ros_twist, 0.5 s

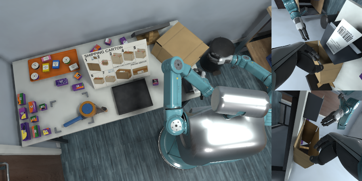R 569 -161 886, 76 58 -29, -48 80 35, 31, tips 15 24 124, 21 70 126, 4 70 125. L 426 22 931, 57 57 -59, -59 78 20, 27, tips 16 -27 124, 21 -68 125, 4 -69 125. Base. Camera -47 440 2226, 30 -2 -96, -11 -99 -1

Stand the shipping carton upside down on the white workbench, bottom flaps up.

right_twist: {linear: {x: 0.019, y: 0.022, z: -0.029}, angular: {x: 0.05, y: -0.25, z: 0.11}}
right_gripper: {position: 0.031}
right_thumb: {thumb_x: 0.000, thumb_y: 0.000, thumb_z: 0.000}
right_index: {index_x: 0.000, index_y: 0.000, index_z: 0.000}
right_middle: {middle_x: 0.000, middle_y: 0.000, middle_z: 0.000}
left_twist: {linear: {x: 0.035, y: 0.035, z: -0.052}, angular: {x: 0.25, y: -0.04, z: -0.04}}
left_gripper: {position: 0.031}
left_thumb: {thumb_x: 0.000, thumb_y: 0.000, thumb_z: 0.000}
left_index: {index_x: 0.000, index_y: 0.000, index_z: 0.000}
left_middle: {middle_x: 0.000, middle_y: 0.000, middle_z: 0.000}
cmd_vel: {linear: {x: 0.000, y: 0.000}, angular: {z: 0.000}}
